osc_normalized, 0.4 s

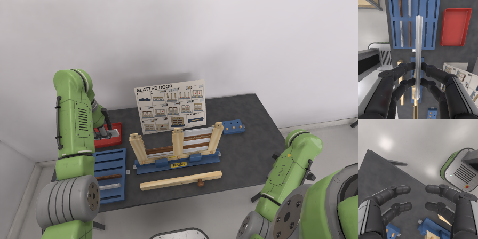R 300 -463 919, -5 -11 -99, -58 82 -6, 25, tips 18 -20 131, 18 20 131, -18 20 130, -18 -20 131. L 523 226 1066, 0 -1 -100, 100 1 0, 4, tips 18 10 146, 18 -11 146, -18 -10 146, -18 10 146. Base. Head -9 52. Camera 107 -12 1628, 61 -9 -78, -15 -99 0

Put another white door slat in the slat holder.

[0.000, 0.000, 0.000, 0.000, 0.000, 0.000, 0.61, 0.000, 0.000, 0.000, 0.000, 0.000, 0.000, 0.000, 0.000, 0.000, 0.000, 0.000, 0.000, -0.011, 0.199, -0.544, 0.000, 0.000, 0.000, 1.00, 0.000, 0.000, 0.000, 0.000, 0.000, 0.000, 0.000, 0.000, 0.000, 0.000, 0.000, 0.000, 0.000, 0.000, 0.000, 0.000, 0.000]
